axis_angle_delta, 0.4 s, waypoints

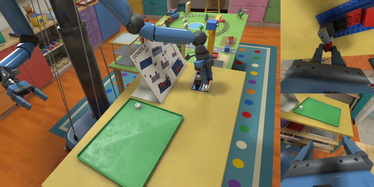R 417 -38 166, 33 78 -53, 92 -15 35, 94. L 204 786 75, 26 23 -94, -66 75 0, 31. Base. Camera 1035 551 709, -76 -12 -64, -6 99 -12

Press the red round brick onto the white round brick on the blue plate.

right position: 0.0 0.0 0.0
left position: 0.0 0.1 -0.7; rotation: -0.24 -0.22 0.94 0.1; gripper: 0.0
base: 0.0 0.0 0.0
